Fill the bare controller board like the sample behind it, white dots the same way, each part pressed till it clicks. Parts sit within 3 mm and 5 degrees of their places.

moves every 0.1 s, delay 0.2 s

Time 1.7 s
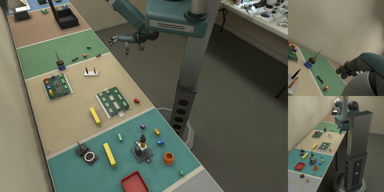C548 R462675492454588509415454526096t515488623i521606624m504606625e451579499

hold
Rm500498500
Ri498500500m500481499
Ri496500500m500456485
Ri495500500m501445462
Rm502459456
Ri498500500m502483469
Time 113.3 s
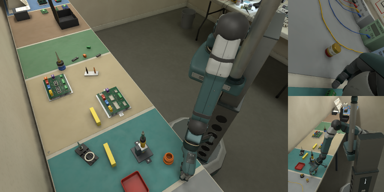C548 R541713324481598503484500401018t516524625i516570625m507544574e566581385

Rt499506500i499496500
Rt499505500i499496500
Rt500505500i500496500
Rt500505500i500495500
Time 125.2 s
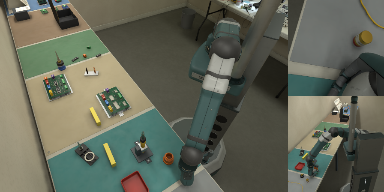C548 R544718328501580560499560420020t518506625i520540614m505541566e564597379

R500479499500500500500t500510499i499505501m500500499
R501483500498500501500t500508500i499505501m500500501
R501490502496499502500i500503500
R501496503492498503500i499504501m500500501
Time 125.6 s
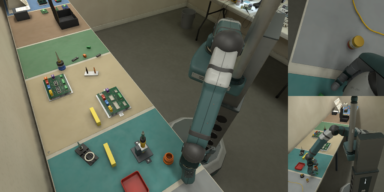C548 R544710328501580560498560420020t515519624i516565625m506543574e565591381

R502498504488497505500
R503499507483497508500
R504499509479496509500
R504499509478495510500
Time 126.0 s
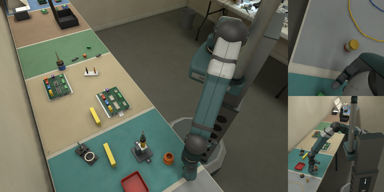C548 R545708328496586550498550414015t516526625i515568626m506543575e567584384

R503499508478495511500
R503499507479496510500
R503500506482497509500
R502507505487498507500
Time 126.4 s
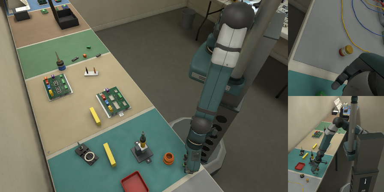C548 R545708331480596521499521402015t516526625i515568626m506543575e569574389

R501513503492499504500
R500513501
R500510500
R500505500
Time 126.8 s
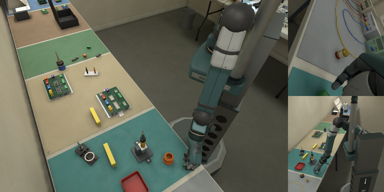C548 R546710332470595501501502400015t516526625i515568626m506543575e569576388

R500502500
hold
hold
Rt499506500i500493500
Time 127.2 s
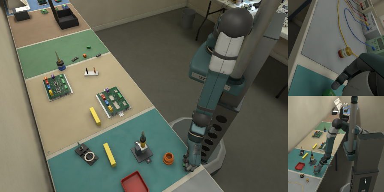C548 R546713332469595500501500400015t516526625i515568626m506543575e568578386

hold
Rt500506500i501493500
Rt500505500i501493500
Rt500505500i501493500
Rt500505500i501493500
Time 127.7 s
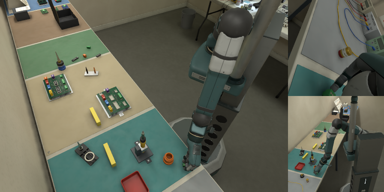C548 R546713332469595500501500400006t515531625i515561626m506543574e568578386

Rt501512496i502488495m500500499
Rt503523490i504477488m500500497
R500499500t504532484i506469482
R500490500m500500497
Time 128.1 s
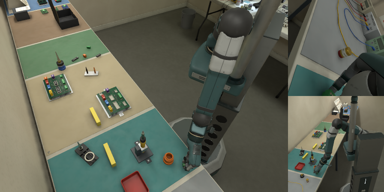C548 R546713332469595500501500400002t515534625i516557627m506543574e568578386

R499481502m500500497
R491470512500503500500t506531486m500500497
R481465525500506500500m500500497
R470471537500509500500
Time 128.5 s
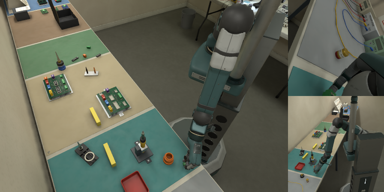C548 R546709332469595500501500400000t514536624i517556625m506544570e569575388

R463482545500512500500m500500497
R459490549500514500500
R457494552500515500500m500500497
R456496553500516500500
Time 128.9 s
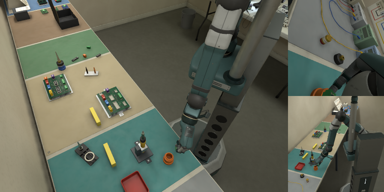C548 R535697347469595503488500401000t514535624i517556625m506544567e565563400

R456498553501516500500t507531485m500501498
R456500552501516500500
R456500552500516500500
R456500554500517500500
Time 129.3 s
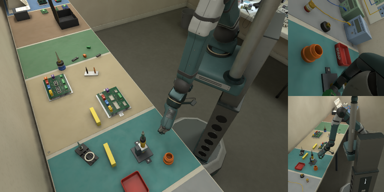C548 R518695368471595510466500406000t514535624i517556625m506544564e556560410

R455500554500517500500
R455500554500517500500
R456500554501516500500
R456501554501516501500
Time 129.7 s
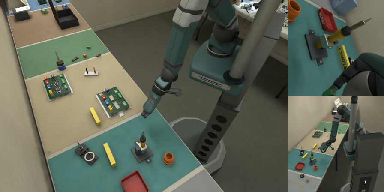C548 R500695390475595516444500417000t515536624i517556625m506545564e547559421

R456501554500515501500
R457501555500515500500
R457502555500515500500
R457504554500514500500
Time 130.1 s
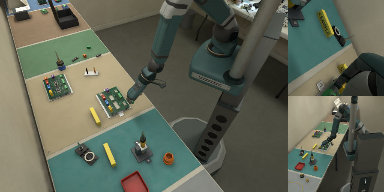C548 R483695412479595522426500432000t515536624i517556625m506545564e539561433

R460507551501512500500
R467514543501510501500
R476519532500507501500
R487520518
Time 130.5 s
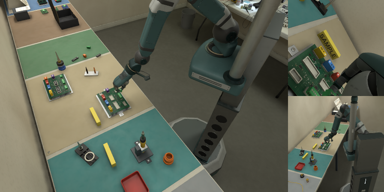C548 R466697433485596525414500448000t515536624i517556625m506545564e532565444

R495517507500501500500
R499510502
R500503501
hold
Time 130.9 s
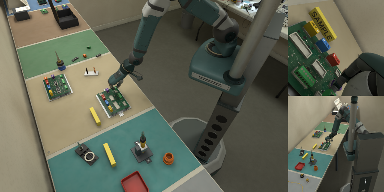C548 R459705442487595527411500454000t515536624i517556625m506545564e526573448

hold
R500500500499501500500t508531485i506470484m500500499
R499501500498502500500
R499503501
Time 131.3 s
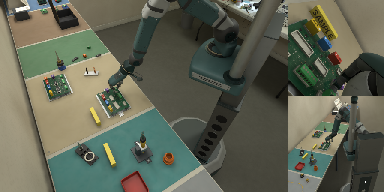C548 R459706442486595527411500454000t515536624i517556625m506545564e525573448

R500504501
R500505500t501531486
R500505500
R500504500
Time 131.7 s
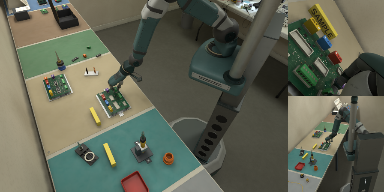C548 R459707442487596525410499456000t521536624i516556625m506545563e524574448

R501505500500500499500
hold
R500505500t499530486
hold
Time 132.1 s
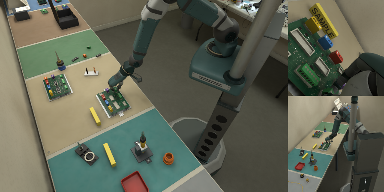C548 R459708442487596525410499456000t520536624i516556625m506545563e524575448

hold
R501501500
R501497500
R500495500t498530486i506469484
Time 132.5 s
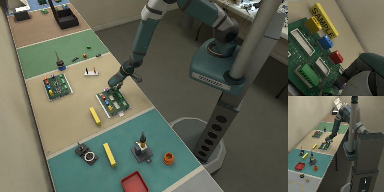C548 R459708442487596525410499456000t520535624i516556625m506545563e524575448

R500493500
hold
hold
hold
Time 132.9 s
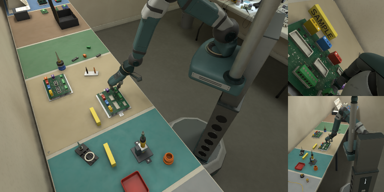C548 R459706442488596525410500456000t518536624i516557626m506545563e525574448

R502501500508490505500
R503502499515481509500
R502503498511486507500
R501504499504495503500
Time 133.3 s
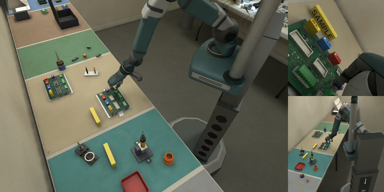C548 R459706442483594529413500451000t513537623i516557626m506545563e525574448

R500505500t507529487i506468482
R500505500
R500505500
R500504500t509529486i506469483
